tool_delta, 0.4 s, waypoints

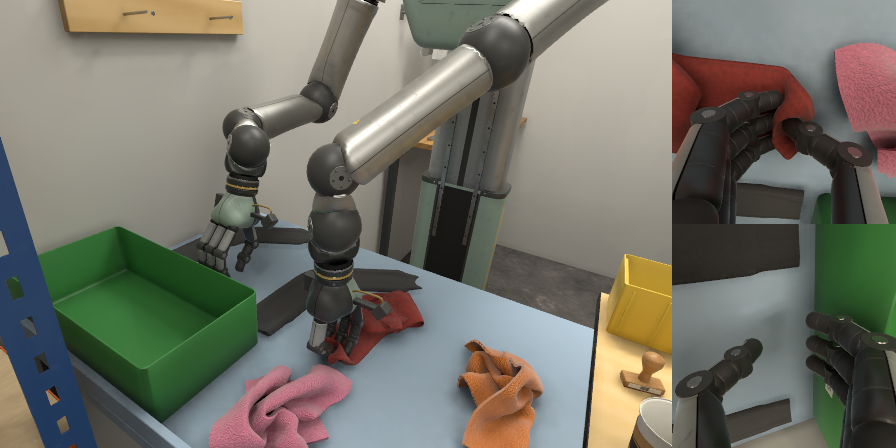R -184 433 674, -15 96 -23, -53 -28 -80, 40, tips 0 -29 145, 23 28 146, 0 28 146, -23 28 146. L 18 490 527, 3 100 3, -57 4 -82, 3, tips 0 7 141, 23 -10 144, 0 -13 145, -23 -10 144. Base. Camera 506, 2 44 90, 100 -5 0

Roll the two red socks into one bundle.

R500500500500500500501t500500500i500500500m500500500r500500500 L500498503500500500497t500494498i500504499m500505499r500504500 B500500500
